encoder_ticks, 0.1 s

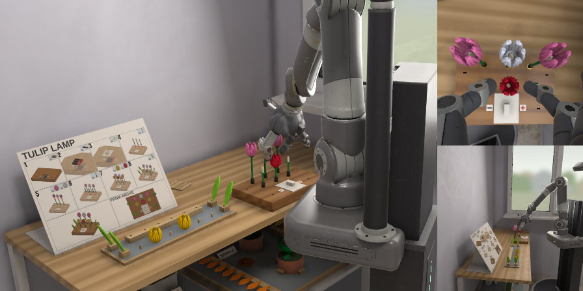R joints 45 -1 -7 139 25 23 27, 369 -313 936, 39 -21 -89, -37 -93 6, 43, tips 0 -34 176, 30 112 167, 0 32 178, -30 114 166. Torso joints 677. Base. Camera -342 1381 1608, 45 -83 -33, -89 -46 -6
2561,2034,1974,3633,2330,2308,2351,43,0,-34,176,30,112,167,0,32,178,-30,114,166,677,0,0,2048

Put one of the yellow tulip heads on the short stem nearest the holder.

2556,1994,2003,3624,2210,2352,2491,43,0,-34,176,30,124,158,0,33,178,-30,123,158,677,0,0,2048
